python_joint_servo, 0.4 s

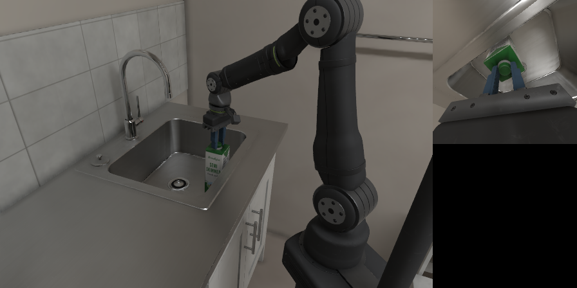R joints -20 21 98 1 59 -8, 455 163 238, 2 3 -100, -45 89 1, 26. Camera -414 509 783, 80 -32 -50, -36 -93 0
arm.servo_j([-0.350, 0.369, 1.712, 0.019, 1.033, -0.131])
arm.gripper.move(0.026)

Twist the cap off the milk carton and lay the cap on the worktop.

arm.servo_j([-0.362, 0.394, 1.682, 0.002, 1.065, -1.013])
arm.gripper.move(0.000)
